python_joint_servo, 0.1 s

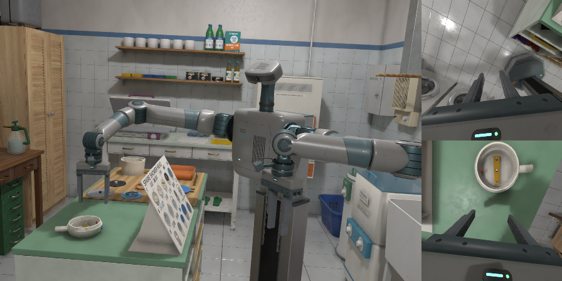R joints 100 50 -115 86 -82 73 -18, 659 -404 86, 1 0 -100, 77 -63 1, 96. L joints 108 75 -100 129 -82 93 -136, 437 394 200, 0 0 -100, -17 -99 0, 44. Torso joints 734. Base. Camera 1272 1003 640, -66 -73 -18, -75 66 5
right.servo_j([1.750, 0.881, -2.012, 1.495, -1.435, 1.274, -0.313])
right.gripper.move(0.096)
left.servo_j([1.880, 1.307, -1.738, 2.247, -1.428, 1.624, -2.378])
left.gripper.move(0.044)
torso.move(0.734)
base.move(0.000, 0.000, 0.000)

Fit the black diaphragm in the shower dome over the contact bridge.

right.servo_j([1.782, 1.035, -2.036, 1.593, -1.471, 1.282, -0.233])
left.servo_j([1.880, 1.306, -1.737, 2.247, -1.428, 1.625, -2.377])
